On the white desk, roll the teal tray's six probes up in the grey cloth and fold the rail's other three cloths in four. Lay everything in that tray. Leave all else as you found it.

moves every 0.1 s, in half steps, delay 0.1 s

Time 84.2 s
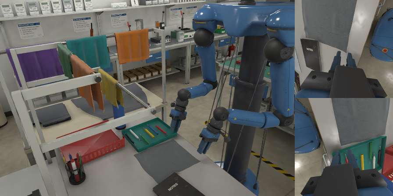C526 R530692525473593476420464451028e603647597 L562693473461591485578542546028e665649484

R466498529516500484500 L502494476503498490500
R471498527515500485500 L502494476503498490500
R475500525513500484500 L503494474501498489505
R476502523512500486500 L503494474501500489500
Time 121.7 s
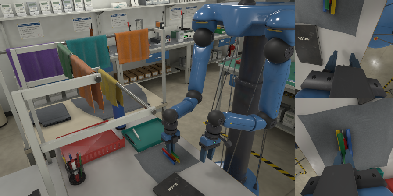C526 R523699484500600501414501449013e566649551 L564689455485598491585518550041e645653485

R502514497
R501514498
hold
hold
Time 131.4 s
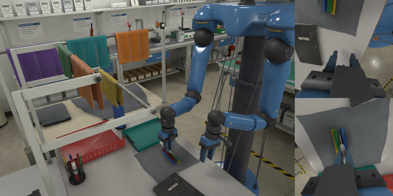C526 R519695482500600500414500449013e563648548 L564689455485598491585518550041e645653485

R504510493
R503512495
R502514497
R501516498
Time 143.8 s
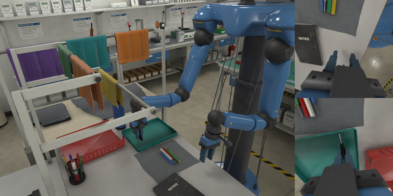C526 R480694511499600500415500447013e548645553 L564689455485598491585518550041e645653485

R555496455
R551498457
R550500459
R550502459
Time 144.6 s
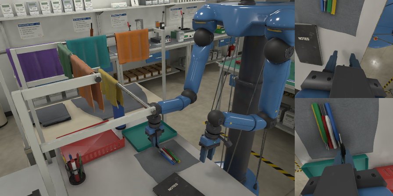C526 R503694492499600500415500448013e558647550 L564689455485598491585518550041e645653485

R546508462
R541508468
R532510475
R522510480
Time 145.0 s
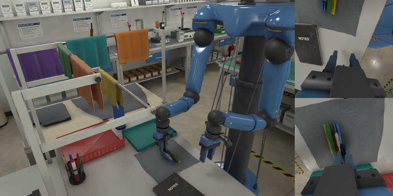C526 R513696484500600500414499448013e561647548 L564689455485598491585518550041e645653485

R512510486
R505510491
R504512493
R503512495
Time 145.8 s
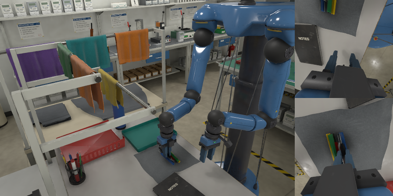C526 R517702479500600500414500448013e562647546 L564689455485598491585518550041e645653485

hold
hold
R500498500502502501507
hold
R500500500500500500510
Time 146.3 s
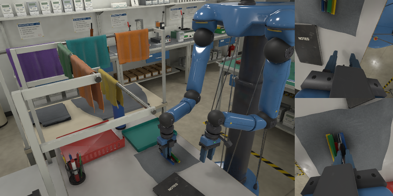C526 R517702479500600500414500449013e562647546 L564689455485598491585518550041e645653485

R500500500500498500507
hold
R500498500500500500500
hold
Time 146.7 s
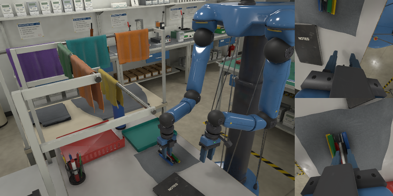C526 R517702479500600500414500448023e562647546 L564689455485598491585518550041e645653485

R500492500
R500486500
R500474500
R502468501
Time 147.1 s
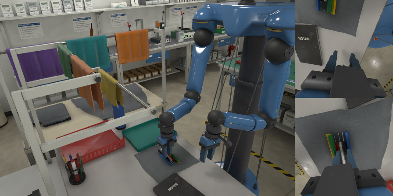C526 R517700479500600500414500448020e562647546 L564689455485598491585518550041e645653485

R500478500
R500492500
hold
hold
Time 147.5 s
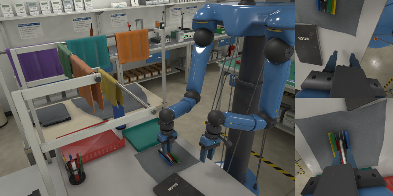C526 R517696479500600500414500448020e562647545 L564689455485598491585518550041e645653485

R507494520500500500504 L495502509501500498500
R514490540500500500508 L491504520502500497500
R515490547 L491506525503500495500
R515492547500500500504 L492506523503498495500
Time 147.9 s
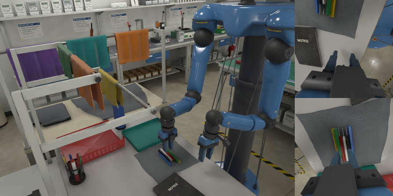C526 R519694485499600500414500448028e564648549 L562690458487599492585516550041e644653485

R514494544 L492508523505500496500
R513496542501500498504 L490508522505500496500
R514498540 L491508520
R515500538500500500504 L491510520502500497500
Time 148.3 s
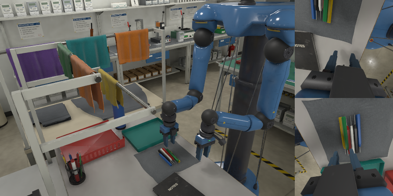C526 R522693494500600500414500449036e568651557 L560691462490599494585511551041e642653484

R516500537 L491510520503500495500
R515500536 L491510520503500495500
R514502533 L491512520503500495500
R514504533 L493512521505500496500
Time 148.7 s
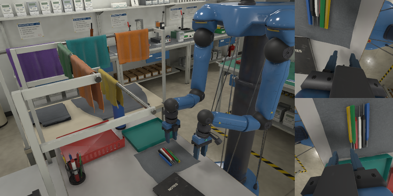C526 R526693502500600500414500448040e573652564 L559694467494600496585507552041e639653483

R515510531 L491512520504500497500
R516514529 L492514518502500497500
R514518528 L492516518502500497500
R512522527 L492516518502500497500
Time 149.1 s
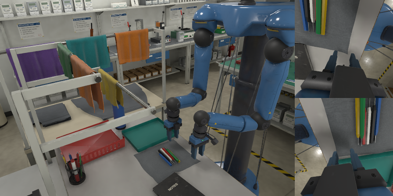C526 R529696509500600500414500448040e577653570 L557697471497600498586504552041e637653483

R513524526 L492516518502500497500
R512522523 L493516517502500497500
R508514514 L494510510
hold
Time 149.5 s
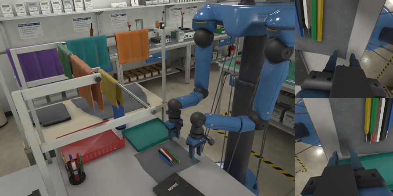C526 R531701514500600500414500448040e582653575 L555701475500600499586501552041e634653483

hold
hold
R498506499500500500497 L501506498503500499497
R498512499 L500512500501500498495
R498514499 L498514499
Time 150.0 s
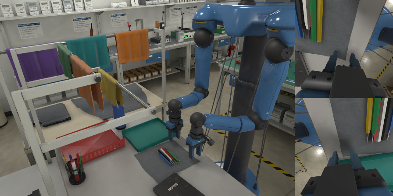C526 R531701514500600500414500448040e582653576 L555701475500600500586500552041e634653483

R498512499 L498514499500500500497
R498512499 L501514498
R498512499500502500496 L501512498
R500508500 L500506500
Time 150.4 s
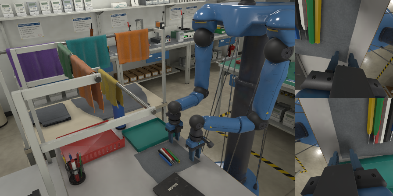C526 R531704514500600500414500448037e582653575 L555705475500600500586500552033e634653483

hold
L500500500
hold
hold
R500502500 L500502500
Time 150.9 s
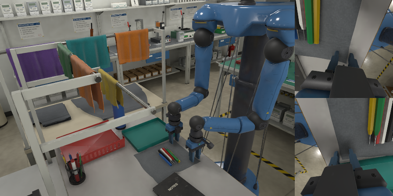C526 R531706514500600500414500449033e582653575 L555705475500600500586500552033e634653483

L500504500
R500504500 L500504500
R500504500
L502502501
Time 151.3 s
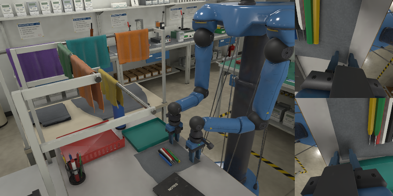C526 R531706514500600500414500449033e582653575 L555706475500600500586500552033e634653483

R500504500501500498496 L500504500500502500496
hold
R498504499501500498492 L498502499501500498492
R497504498 L497502498
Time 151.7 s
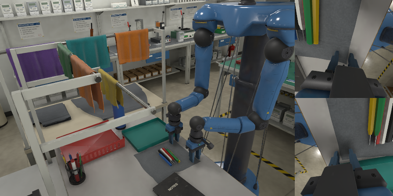C526 R531706514500600500414500449033e582653575 L555706475500600500586500551033e634653483

R497504498500498500488 L495502497503500499488
R498504499
R498504499501500498497 L498502499500500500496
R497504498 L497502498
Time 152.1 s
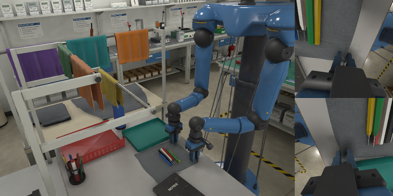C526 R530706514500600500414500449017e582653575 L554706474500600501586500551017e633653483

R498504499500500500496 L497502498500500500496
R497506498 L497502498
R498506499501500498496 L497502498500500500497
R498504499 L495502497
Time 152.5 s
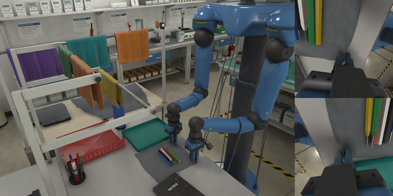C526 R529706513499600500414499449008e581653574 L553706474500600500586500551010e633652483

R498504499501500498497 L495502497500500500497
R497506498
L497502496
R497504498 L496502495
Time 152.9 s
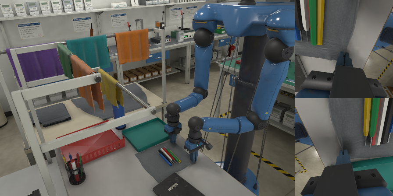C526 R529706513500600500414500449003e580653573 L553706474500600500586500551006e632652482

L495502497
hold
hold
hold
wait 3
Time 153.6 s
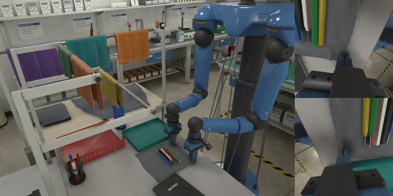C526 R529706512500600501414500449003e580653573 L552706473500600500586500551006e631652482

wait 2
R496494500 L497490498
R494480499498500499500 L496478495
R490472497 L492472493501500498495
R490474497 L490472494
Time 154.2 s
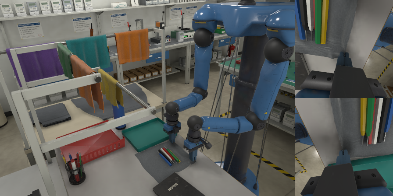C526 R528703512500600500414500449003e580653573 L552703472500600500586500551004e631652482

R490476494 L488474493
R488476493 L488476493
R483476490 L485476490
R481476489 L482476488
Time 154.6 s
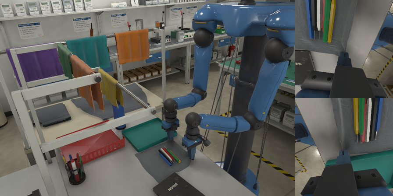C526 R525698511500600500414500449003e578653570 L549698471501600501586499551002e627652482

R477478487 L476476486
R474480485 L474480485
R473484483 L473484483
R473488483 L473490483
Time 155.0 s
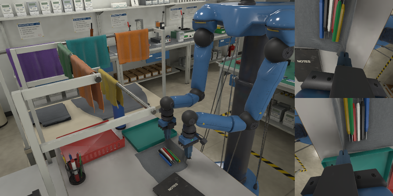C526 R520693508501600500414500449003e573652566 L544693468501600501586499551002e621651480

R473494483 L473494483
R472500484 L473500483
R472502484 L474502485
R474502485499500502500 L474502485
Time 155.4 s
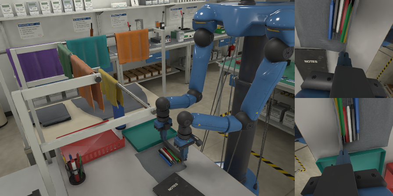C526 R514692504501600500414500449003e568651561 L538692464501600501586499551002e615649479

R476504486 L475504484
R476504485 L476504485
R480504487 L479504488
R481506489 L481506489
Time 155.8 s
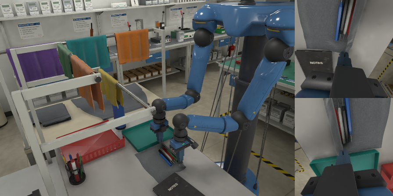C526 R508693501500600499414500449003e564650557 L532693461501600501586499551002e609647477

R483510490 L483510489
R483512490 L483512489
R484512491 L484514491
R488514493 L488514493499500502500
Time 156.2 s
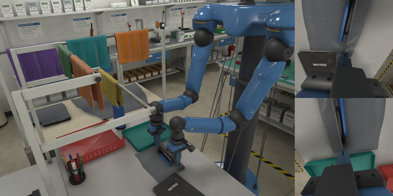C526 R504696499500600499414500449003e561649554 L528695458501600501586499551002e606646476

L493508496
R498502499
hold
hold
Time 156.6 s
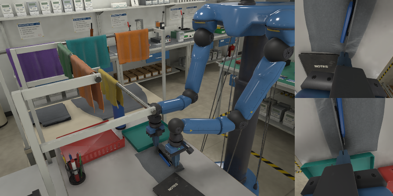C526 R503697498500600499414500449003e560648554 L527697458500600500586500551002e604645475

hold
R499506497 L500506500
R499512497 L498514499
R499512497 L497514498
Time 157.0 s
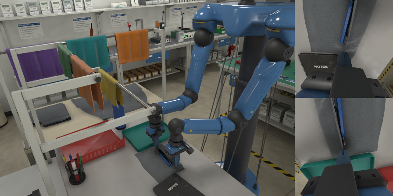C526 R503698498500600499414500449003e560648553 L527698458500600500586500551002e605645475

R497510496 L496510500
R497508496 L497508501
R497506496503500499508 L497506498500500500510
R497502498 L497502498500500500508
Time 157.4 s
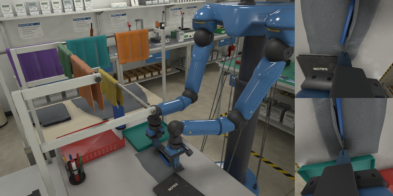C526 R502700497500600500414500449003e560648553 L526700458500600500586500551002e604645475

R497500498500500500518 L497500498500498500518
R495500497 L495500497
R493498496 L493498496
R491498495 L490498494
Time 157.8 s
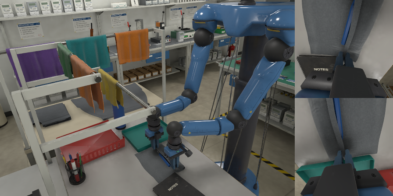C526 R501701496500600500414500449019e559648552 L525701457500600500585499552010e603644475

R488500493 L489500491
R483498490 L485500490
R482498488 L481498489
R482498488 L481496489
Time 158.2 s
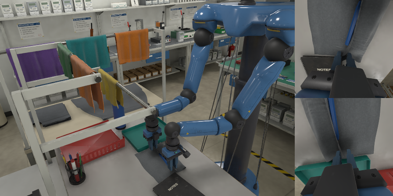C526 R498700494500600500414500449021e556647550 L522701455500600500585499552020e600643474

R484496491500500500503 L485496490
R488486493 L487488490499500502503
R490478494500500500505 L490478494500500500505
R493468496 L493466496
